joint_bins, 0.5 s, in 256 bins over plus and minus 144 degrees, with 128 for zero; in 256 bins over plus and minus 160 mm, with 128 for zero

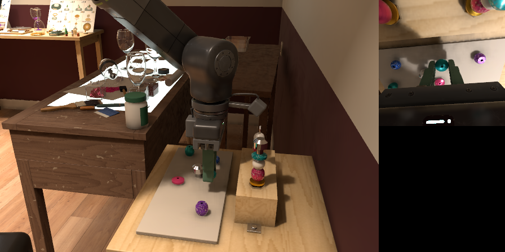R joints -35 40 90 0 50 48, 494 226 849, 0 0 -100, -23 -97 0, 26. Torso joints 398. Camera 434 -389 1204, 3 92 -38, 100 -3 0

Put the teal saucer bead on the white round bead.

129 128 112 128 145 127 22 128
